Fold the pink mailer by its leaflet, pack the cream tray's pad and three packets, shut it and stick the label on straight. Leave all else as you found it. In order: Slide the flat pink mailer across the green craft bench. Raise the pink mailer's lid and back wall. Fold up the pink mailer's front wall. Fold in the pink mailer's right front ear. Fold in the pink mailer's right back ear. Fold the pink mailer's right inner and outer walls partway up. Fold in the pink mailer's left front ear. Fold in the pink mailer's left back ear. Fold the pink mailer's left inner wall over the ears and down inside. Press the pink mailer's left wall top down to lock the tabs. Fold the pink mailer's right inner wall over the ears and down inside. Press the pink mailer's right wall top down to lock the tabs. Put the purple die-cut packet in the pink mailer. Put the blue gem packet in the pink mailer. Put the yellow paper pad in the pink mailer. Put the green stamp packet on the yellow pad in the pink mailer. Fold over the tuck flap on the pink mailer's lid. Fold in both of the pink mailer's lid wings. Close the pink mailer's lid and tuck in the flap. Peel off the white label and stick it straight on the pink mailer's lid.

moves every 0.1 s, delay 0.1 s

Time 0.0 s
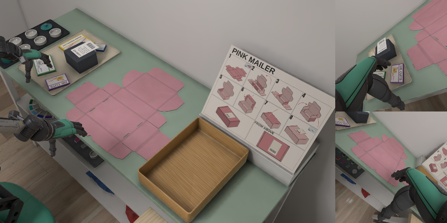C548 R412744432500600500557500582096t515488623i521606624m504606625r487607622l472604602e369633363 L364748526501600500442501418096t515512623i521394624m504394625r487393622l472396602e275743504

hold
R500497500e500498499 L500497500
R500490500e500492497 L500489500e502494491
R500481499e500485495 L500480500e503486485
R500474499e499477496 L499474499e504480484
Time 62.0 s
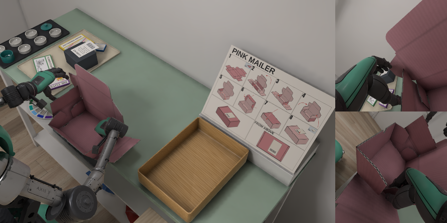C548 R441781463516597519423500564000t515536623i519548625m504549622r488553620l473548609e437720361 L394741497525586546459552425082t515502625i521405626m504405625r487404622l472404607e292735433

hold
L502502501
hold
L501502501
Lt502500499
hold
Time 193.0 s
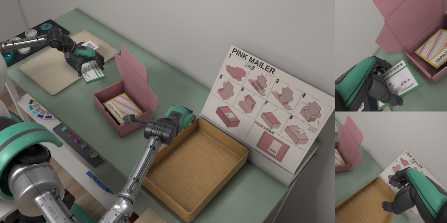C548 R506711422510597524536474589050t515514625i521579625m504579625r488580621l472582609e459672311 L419754534504600498412502453085t514504625i521403627m504405625r488405622l473407608e311710507

L540501447500492500500
L541501449500493500500
L542501450500495500500e548517494
L544500453500497500500t500481502r500504500e552513492
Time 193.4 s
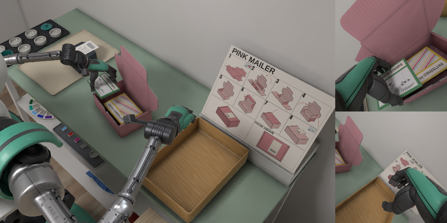C548 R506711422510597524536474589050t515514625i521579625m504579625r488580621l472582609e459672311 L435754513504600498417502444085t514504625i521403627m504405625r488405622l473407608e326719506

L544499458500498500500e551510490
L529499473e534506492
L511499489
hold
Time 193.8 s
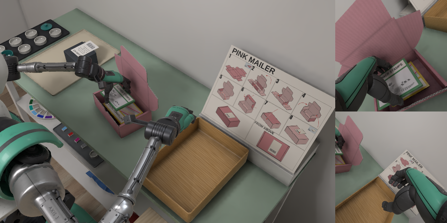C548 R507711422510597524536474589050t515514625i521579625m504579625r488580621l472582609e459672311 L450754499503600498419502442085t515504625i521403627m504405625r487405622l473407608e345723503

L498500501
hold
hold
L501500500
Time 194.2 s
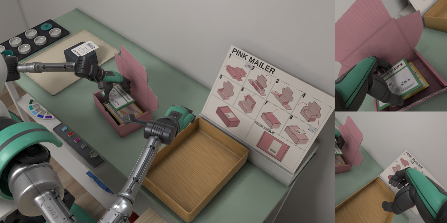C548 R506711422510597524536474589050t515514625i521579625m504579625r488580621l472582609e459672311 L449755499504600498419502442085t515504625i521403627m504405625r487405622l473407608e345723502

L502500500
hold
hold
hold
L505514504
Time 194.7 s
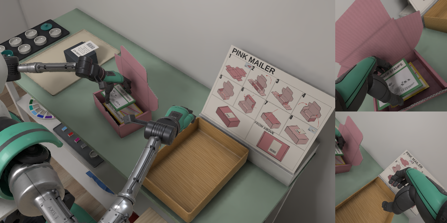C548 R506711422510597524536474589050t515514625i521579625m504579625r488580621l472582609e459672311 L450755499504600498418502442085t515504625i521403627m504405625r487405622l473407608e345723502

L510528508
L509536507
L505534503
L501528501
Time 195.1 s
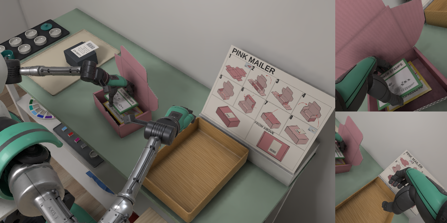C548 R506711422510597524536474589050t515514625i521579625m504579625r488580621l472582609e459672311 L453766501503600498418501442085t515504625i521403627m504405625r487405621l473407608e346727500

L500520500
L500510499
Lt499486502i500503501m501507500
Lt499495501i500501500m500502500r500501500l500499500
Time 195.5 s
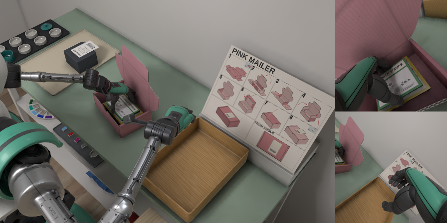C548 R506711422510597524536474589050t515514625i521579625m504579625r488580621l472582609e459672311 L453773501503600498419502442085t515504625i521403627m504405625r487405621l473407608e346728498

Lt500501500i500499500m500499500r500499500
Lt500501500m500498500r500498500
Lt500501500i500497499m500498500r500497500l500498499
Lt500501500i500497499m500497500r500497500l500497499
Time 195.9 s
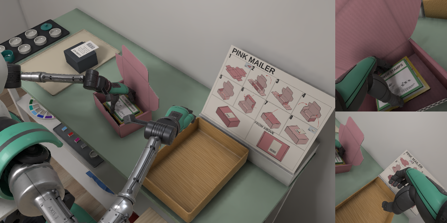C548 R506711422510597524536474589050t515514625i521579625m504579625r488580621l472582609e459672311 L453773501504600498418502442088t515507624i521403627m504404625r487404621l473406607e346728498

Lt500501500i500496499m500497500r500497500
Li500495499m500496500
hold
Li500499500
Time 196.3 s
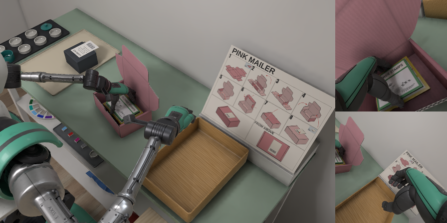C548 R506711422510597524536474589050t515514625i521579625m504579625r488580621l472582609e459672311 L453772501504600498419502442093t515508624i521400626m504400626r487401622l473403606e346728498

L499497500i500502500
L498482499i500502501
L496465499m500499500r500499500l500499499e499487509
L488458501t500501500i500498500m500497500r500495500l500495498
L477461507i500496499l499494497
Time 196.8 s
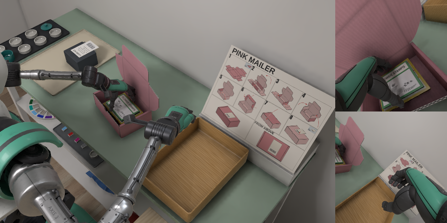C548 R506711422510597524536474589050t515514625i521579625m504579625r488580621l472582609e459672311 L452763501504600498418502442093t515508624i521401626m504399625r487400622l473403606e345724501

L467473519500501500500t500501500l500496498
L460484532500502500500t500498501i500499500m500503500r500502500l499497499
L457492542500506500500t500496501i500499500m500501500l500502501
L457495547501511500500t500490502i500503501m500502500
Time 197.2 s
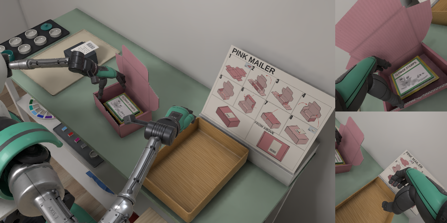C548 R506711422510597524536474589050t515514625i521579625m504579625r488580621l472582609e459672311 L438754510504600499417503444095t515508624i521398626m504398625r487397622l472397603e329719506

L459497549502519499500t501500500i500501500m500499500l500501501
L460498550502525498500t500496501i500502500m500502500l500499500
L461498551502529497500t500504499i500498499m500501500
L464497549502528496500t500499500i500495499
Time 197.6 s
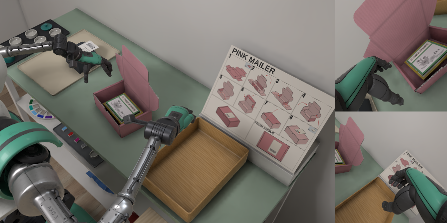C548 R506711422510597524536474589050t515514625i521579625m504579625r488580621l472582609e459672311 L423752527505600500407505465088t515504625i521402627m504398625r487399622l472400604e314712507

L477497533502519497500t500495501i500497499m500501500
L491499513t500488501i500501500m500503500
Lt500504499i500499500m500501500
L501500499500500500500i500499499m500499500
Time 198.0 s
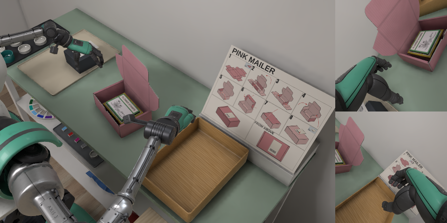C548 R506711422510597524536474589050t515514625i521579625m504579625r488580621l472582609e459672311 L414751541509600501401509491080t515497626i521402626m504401625r487399622l473401605e308708507

L500500499
hold
hold
B500501499
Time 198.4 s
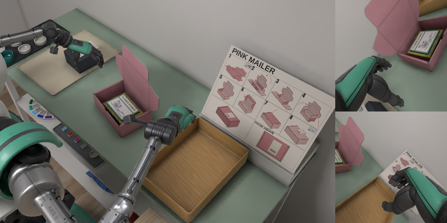C548 R506711422510597524536474589050t515514625i521579625m504579625r488580621l472582609e459672311 L414751541509600501401509491091t515507624i521400625m504400625r487399622l473401605e308708507

L500500499 B500502497
L499500498500499500500 B500504495
L498500498500498500500 B500506494
L497500498500498500500 B499508492
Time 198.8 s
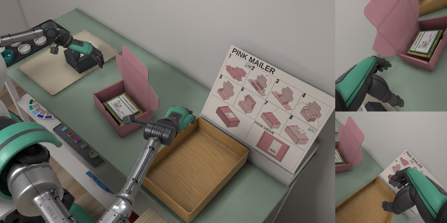C548 R506711422510597524537474589050t515514625i521579625m504579625r488580621l472582609e458672311 L414752540509600501401509492092t515507624i521400625m504400625r487399622l473401605e308708508

L497500498500498500500 B499510490
L497500497500498500500 B499511488
L497500496500498500500 B499513487
L497500496500497500500 B499514486
